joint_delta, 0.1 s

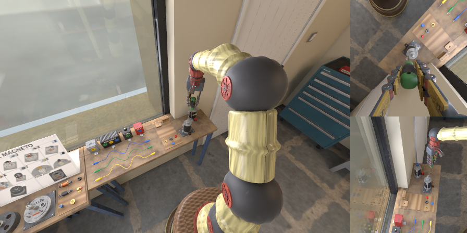R joints 8 12 19 87 -1 60 23, 625 -84 357, 6 -3 -100, 50 87 1, 31. Torso joints 284. Camera 49 173 952, 63 -16 -76, -24 -97 0

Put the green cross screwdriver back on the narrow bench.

R542514505490497468382487
